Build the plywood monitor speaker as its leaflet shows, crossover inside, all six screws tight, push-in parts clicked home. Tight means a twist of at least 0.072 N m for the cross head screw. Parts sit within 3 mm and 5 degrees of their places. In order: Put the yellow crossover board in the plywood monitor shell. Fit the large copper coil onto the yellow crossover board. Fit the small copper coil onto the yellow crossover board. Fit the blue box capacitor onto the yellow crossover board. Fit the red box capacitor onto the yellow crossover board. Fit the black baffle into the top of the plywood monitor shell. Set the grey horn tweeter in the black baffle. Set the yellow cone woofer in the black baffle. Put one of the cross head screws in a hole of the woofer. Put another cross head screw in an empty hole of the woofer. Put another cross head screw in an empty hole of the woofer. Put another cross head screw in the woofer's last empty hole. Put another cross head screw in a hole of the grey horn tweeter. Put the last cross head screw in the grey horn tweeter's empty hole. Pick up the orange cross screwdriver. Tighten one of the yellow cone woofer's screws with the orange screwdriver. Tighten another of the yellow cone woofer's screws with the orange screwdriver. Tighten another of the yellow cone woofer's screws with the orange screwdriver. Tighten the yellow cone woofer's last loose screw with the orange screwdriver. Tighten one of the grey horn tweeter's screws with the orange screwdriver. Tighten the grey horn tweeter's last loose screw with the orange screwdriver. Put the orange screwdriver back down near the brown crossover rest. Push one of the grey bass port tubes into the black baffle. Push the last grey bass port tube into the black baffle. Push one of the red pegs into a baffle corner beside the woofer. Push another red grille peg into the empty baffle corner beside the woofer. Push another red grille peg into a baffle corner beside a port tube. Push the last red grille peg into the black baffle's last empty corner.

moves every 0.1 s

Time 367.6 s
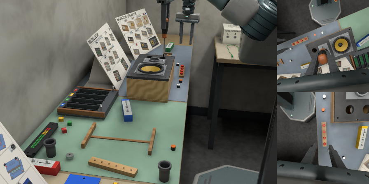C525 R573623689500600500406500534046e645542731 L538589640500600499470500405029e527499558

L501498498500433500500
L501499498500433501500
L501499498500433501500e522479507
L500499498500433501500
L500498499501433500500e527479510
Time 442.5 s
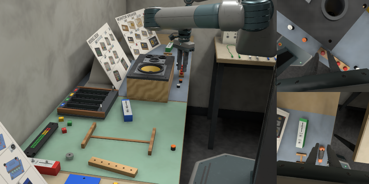C525 R588641792500600500599500483032e665551760 L567659669500600500441500581032e524569598

L501516499e504509503
L501509499
L501504499
hold
L500499499500500500468
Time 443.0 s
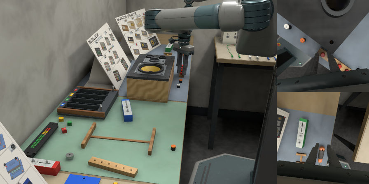C525 R588641792500600500599500483032e665551760 L567662669500600500441500581032e525571598

hold
hold
L501499499
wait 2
L501488499
L500475498
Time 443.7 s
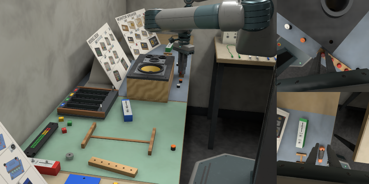C525 R588641792500600500599500483032e665551760 L567660669500600500441500581016e525571599

L499458497
L498446493500502500500
L495436486500506500500e489458490
L491432475500511500500e484453480
L486437461499518500500
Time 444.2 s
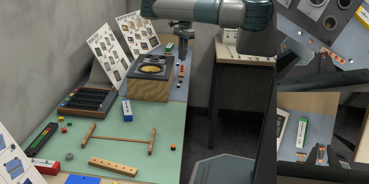C525 R588641792500600500599500483032e665551760 L565636663500600501448499586016e520556594

L481447448499524500500
L476461437499529499500
L473474430499532499500
L472486425499533500500
L472494423499534500500
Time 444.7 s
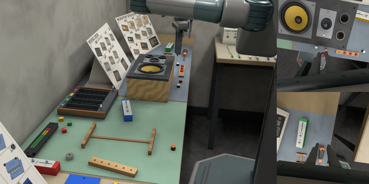C525 R588641792500600500599500483032e665551760 L555622636500600501490499599016e510545568

L472499423499535500500e485497420
L471501423499535500500
L471502423499535500500
L471504424499535500500
L473508427499533500500
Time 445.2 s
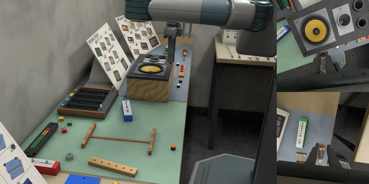C525 R588641792500600500599500483032e665551760 L543623603500600501541499591016e507544530

L476512434499530500500
L482516450499523500500
L489518467499515500500
L494514483499508501500
hold
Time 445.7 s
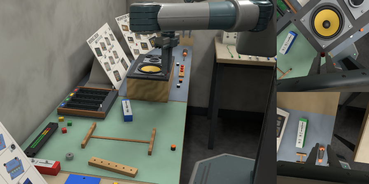C525 R588641792500600500599500483032e665551760 L537629586500600500564500577016e512549506

hold
hold
hold
L502500497
L502502496
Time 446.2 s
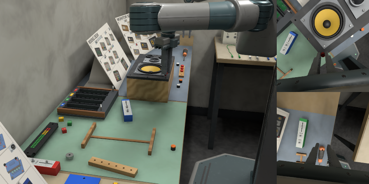C525 R588641792500600500599500483032e665551760 L537629586500600500564500576016e512550506

L502506497e500502500
L502509498e499503499
L501507499
hold
L501501498
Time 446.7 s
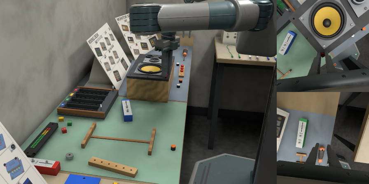C525 R588641792500600500599500483032e665551760 L538632585500600500564500576016e512550506

hold
hold
L501505498
L501509498
L501513498
L501514498
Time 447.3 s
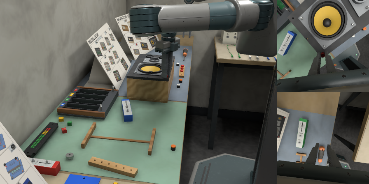C525 R588641792500600500599500483032e665551760 L538634585499600500564500576016e512552506

hold
L501509498
L501509498500500499500
hold
hold
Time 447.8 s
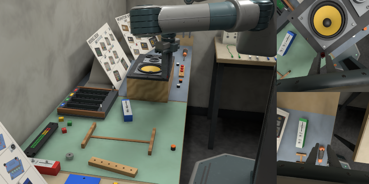C525 R588641792500600500599500483032e664551760 L538634586500600500565500576016e512552506

L501503498
L501497498
L501496498
hold
hold
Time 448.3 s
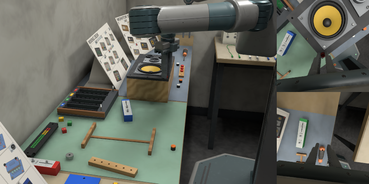C525 R588641792500600500599500483032e665551760 L537634586500600500564500576016e512552505

hold
hold
R498499487501498500500 L501496498500500500510
R496499473501497500500
R492498454501494500500
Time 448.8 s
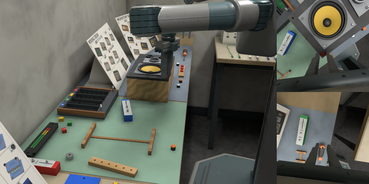C525 R587641786500600501599500485032e666551760 L538633585500600500564500577026e512552505

R489498441502492500500
R487499431502491500500
R486499425502490500500
R486499423502490500500
R486499422502489499500e477496502 L501498499
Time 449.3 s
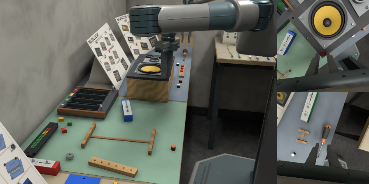C525 R582640756499600505600501499032e665551760 L538633585500600500564500576026e512552505

R486499422502489499500e468494503 L500490498
R485499422501489500500e462494503 L498480495
R485499422501490500500e454495502 L490476481500498500500
R485499422501490500500e446495500 L482477465500496500500
R485498421502490500500e437493498 L473483448500493500500
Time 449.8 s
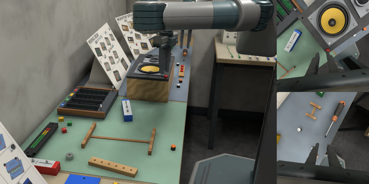C525 R576641723499600508599500515032e649549761 L534626578500600500562500578026e515547498

R485499421502489500500e429496493 L467489439500492500500
R485501422502489501500e424499488 L464493434500492500500
R486506424501490501500e419502481 L465497434499492500500
R486511428501490501500 L466498437499493500500
R488516435501491500500 L469498443499493500500
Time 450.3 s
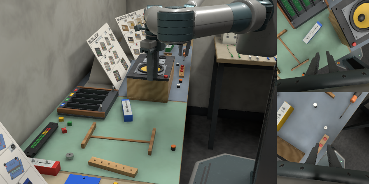C525 R570643690496599511595500530032e616548754 L519623550501600500553499585026e533547469

R492521453 L475499454499494501500
R496522471500496500500 L482499466500496501500
R499516488 L491499481
R501509496
hold
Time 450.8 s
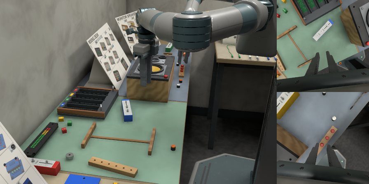C525 R569650680496599512594500535032e601555747 L513623539500600501549499587026e543548459

L501499500499499500500
hold
L501499500
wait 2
R502499501 L501499502
R502500502 L502499502
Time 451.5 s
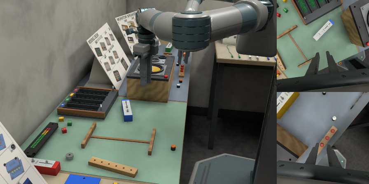C525 R569650680496599512594500535032e601555747 L513623539500600500548500588026e543548460

L502499502
hold
hold
hold
R500508498e495502498
R498517497
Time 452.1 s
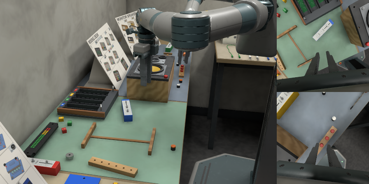C525 R569651680496599512594500535032e601556747 L513623539500600500548500588026e542548460

R498524497
R498525498
R501522500
R501517500
hold
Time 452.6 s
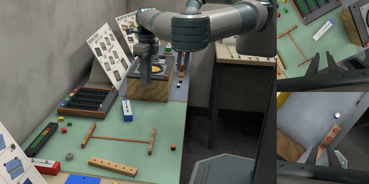C525 R568660680496599512594500534032e599562746 L513623539500600500548500588026e543549460

R501504500
hold
R501500500500500501468
hold
R501499500
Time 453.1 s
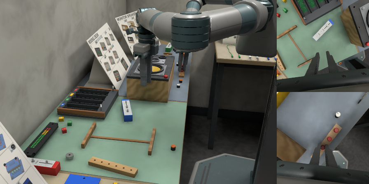C525 R568662680495599512594500535017e599563745 L513623539500600500548500588026e543549460

hold
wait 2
R501489500e498489500
R501476500e500481502
R500460499e500471502
R498448497500498499500 L501499500
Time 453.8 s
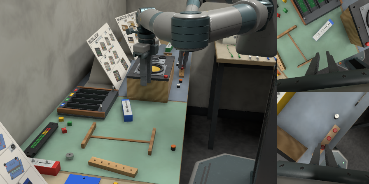C525 R568657680495599511594501535016e599558746 L513623539500600500548500588026e543549460

R492438491500495499500
R485433483500491499500e486455491
R476438471500485499500e471455479
R467446461500479500500e461459470 L501499500
R458460452500475500500e452470461
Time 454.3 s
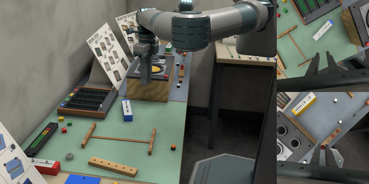C525 R562631673494599511589500546016e592540741 L513623540500600500548500588026e542549460

R453473447500472500500e449481456
R450485443500470500500e449489454
R448492442499469501500e451497450
R448497441499468501500e455501451
R448499441499469501500
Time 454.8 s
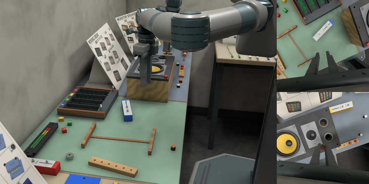C525 R539622646491599507557499582016e570534719 L513623539500600500548500588026e542548460

R449499442499469501500
R448499442499469501500
R448499441499468502500
R448500441499468502500
R448502441500469502500e473512442
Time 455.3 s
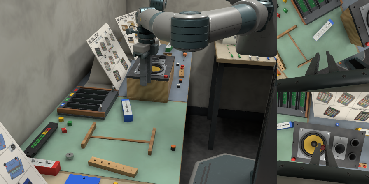C525 R519622622489599503518499598016e556538696 L513623539500600500548500588026e542548460

R449504443500469502500e476514441
R451507446500471502500e479516440
R456511451499473501500
R467516463499480501500
R478518477499487502500
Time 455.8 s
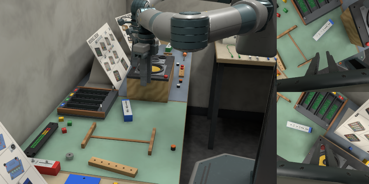C525 R498625596490599497472500596016e548544671 L513623539500600500548500588026e542548460

R490514490499493502500
hold
hold
hold
hold
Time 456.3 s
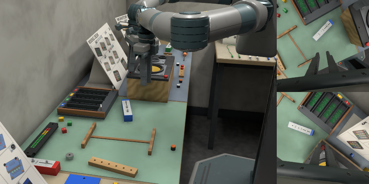C525 R495629593488599495466500594016e547547668 L513623540500600500548500588026e542548460

R499500499
R498502499
R498506499
R499509500
R501507500
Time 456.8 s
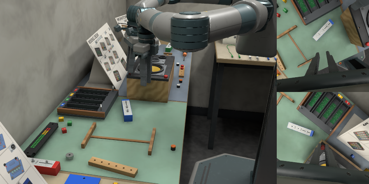C525 R494631592489599496466500594016e547549666 L513623539500600500548500588026e542548460

hold
R502502501
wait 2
R502499501
R502497501
R502496501
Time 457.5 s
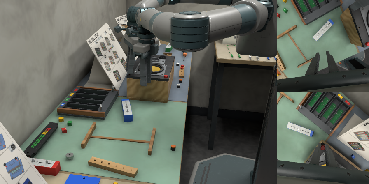C525 R494631592488599496466500594016e547549667 L513623539501600500548500588026e542548460

R502497501
R502500501
R502504501
hold
hold
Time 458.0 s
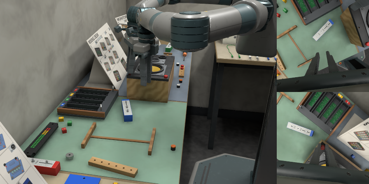C525 R494631592488599495466500594016e547549667 L513623539500600500548500588026e542548460

hold
R502499501
R502497501
R502496501
R502496500
R502500500
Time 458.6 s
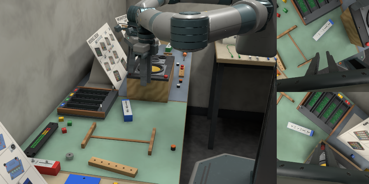C525 R494631592488599496466500594016e547549667 L513623539500600500548500588026e542548460

R502504500
hold
hold
R501501500
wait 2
R501505500
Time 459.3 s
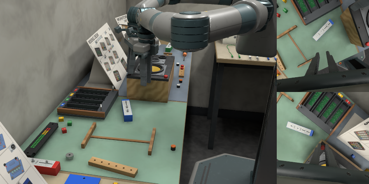C525 R495632593489599496466500594016e547549667 L513623539500600500548500588026e542548460

R501509500
R501513500
R501514500
R501513500
R501510500500500500500
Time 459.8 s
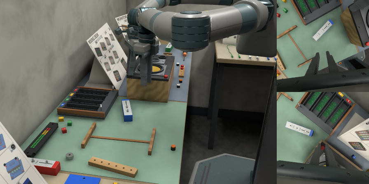C525 R495634593488599496466500594016e547551667 L514623539500600500548500588026e542548460

hold
hold
R501503500
R501498500
R501497500
R501496500
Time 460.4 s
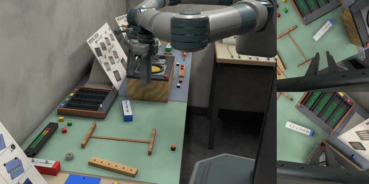C525 R495634593489599496466500594016e547551666 L513623539501600500548500588026e542549460

hold
hold
hold
R501497500500500501510
hold
hold
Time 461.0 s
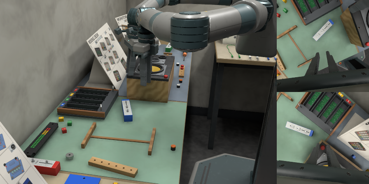C525 R494633592488599496466500594026e547550666 L513623539500600500548500588026e542548460

hold
R502498501
R502489502
R505479505500499500500
R516475518500494499500
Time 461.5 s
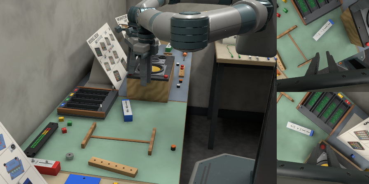C525 R495630593488599496466500594026e547548667 L513623539501600500548500588026e542548460

R529477533500489498500
R541484548501484498500
R548490556501482498506
R551496560501481498500
R552499561501480497500
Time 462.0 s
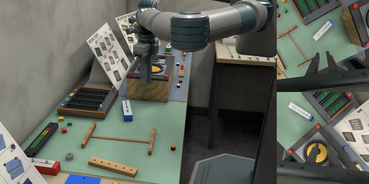C525 R508624610490599495449499586033e553542691 L513623540500600500548500588026e542548460

R553501561502480497500e532497562
R553501561502480497500e535494558
R553501561502480497500
R552501561502480497500
R552502561502480497500
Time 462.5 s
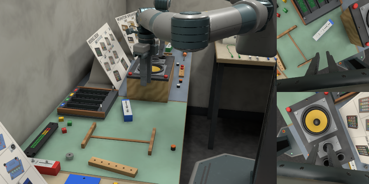C525 R531624639494600495424499565032e569540719 L513623539500600500548500588026e543548460

R552502562502480497500
R553502562503480497500e555500551
R553503562503480498500e558499546
R552507561503480498500
R550512560502480498500
